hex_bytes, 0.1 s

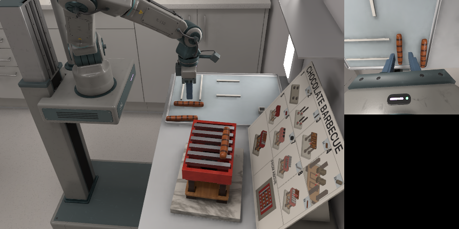R 27 687 958, 0 100 0, -6 0 -100, 35. Base. Camera 1637, -3 63 77, 100 5 0

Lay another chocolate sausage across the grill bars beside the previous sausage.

7F67E4826802801830AF6800800800
